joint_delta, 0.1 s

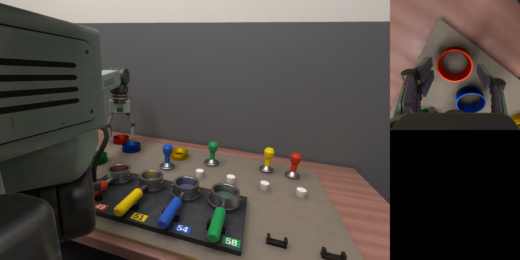R joints -48 99 89 37 86 98 155, 834 340 53, 0 0 -100, 58 -81 0, 79. Torso joints 570. Base. Camera 78 -225 336, 92 27 -27, 30 -95 6

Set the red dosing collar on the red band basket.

R496493502510502492495500 B500500500
